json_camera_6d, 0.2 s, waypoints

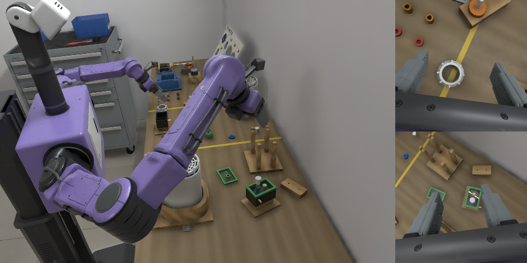R 147 -37 817, 44 41 80, 76 30 -58, 58. L -179 -185 1533, 61 53 59, 36 48 -80, 94. Base. Camera 763, -9 -83 -55
{"right": {"position": [0.147, -0.037, 0.817], "rotation": [0.476, -0.861, 0.177, 0.759, 0.301, -0.577], "gripper": 0.058}, "left": {"position": [-0.179, -0.185, 1.533], "rotation": [0.710, -0.696, -0.104, 0.358, 0.485, -0.798], "gripper": 0.094}, "base": [0.000, 0.000, 0.000]}

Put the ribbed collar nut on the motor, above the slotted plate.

{"right": {"position": [0.148, -0.036, 0.817], "rotation": [0.477, -0.861, 0.178, 0.759, 0.301, -0.578], "gripper": 0.058}, "left": {"position": [-0.185, -0.178, 1.548], "rotation": [0.689, -0.722, -0.068, 0.418, 0.472, -0.776], "gripper": 0.094}, "base": [0.000, 0.000, 0.000]}
